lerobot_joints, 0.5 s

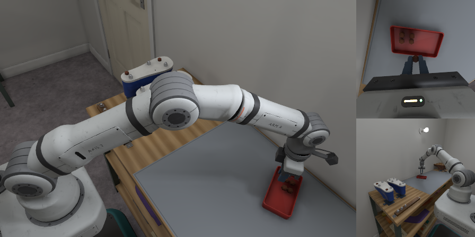R joints 28 55 61 0 64 -154, 674 -331 99, 0 0 -100, -81 -59 0, 16. Torso joints 441. Base. Camera 148 -484 810, 40 55 -73, 82 -57 2
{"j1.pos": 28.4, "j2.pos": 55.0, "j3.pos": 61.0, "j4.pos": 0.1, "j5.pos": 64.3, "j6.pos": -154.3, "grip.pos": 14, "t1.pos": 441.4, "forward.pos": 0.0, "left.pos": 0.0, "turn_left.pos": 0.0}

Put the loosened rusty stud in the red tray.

{"j1.pos": 31.5, "j2.pos": 62.3, "j3.pos": 50.3, "j4.pos": -0.4, "j5.pos": 67.5, "j6.pos": -152.0, "grip.pos": 0, "t1.pos": 441.5, "forward.pos": 0.1, "left.pos": 0.0, "turn_left.pos": 0.0}
